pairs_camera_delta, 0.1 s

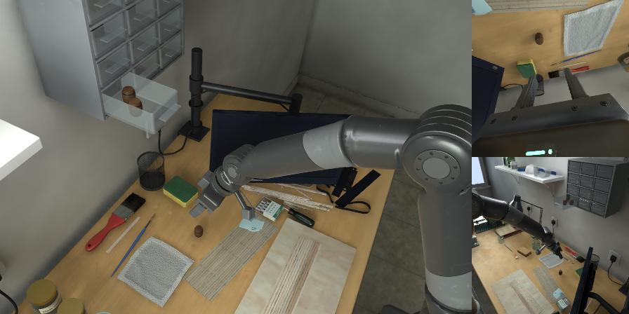R -89 119 1035, -48 46 75, -44 61 -66, 56. Camera 1000, 9 -70 -71

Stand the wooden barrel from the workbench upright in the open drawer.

position x=+4 y=+32 z=+46 rotation rx=-2.1 ry=+3.0 rz=-3.2
